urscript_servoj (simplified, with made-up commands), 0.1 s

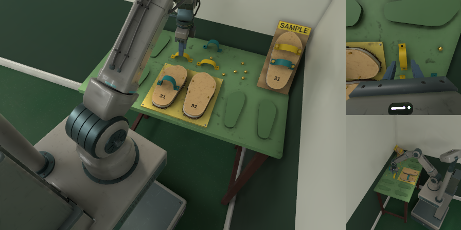R joints 4 44 21 91 -19 49 -84, 616 96 52, 0 0 -100, 95 30 0, 40. Torso joints 479. Base. Camera -94 -294 700, 50 29 -82, 55 -84 3
servoj([0.0752, 0.7636, 0.3605, 1.5887, -0.3314, 0.8496, -1.4587])
rq_move(162)
set_torso([0.479])
set_base([0.000, 0.000, 0.0000])

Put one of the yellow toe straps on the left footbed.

servoj([0.0745, 0.7672, 0.3593, 1.5898, -0.3329, 0.8447, -1.4574])
set_base([0.000, 0.000, 0.0001])
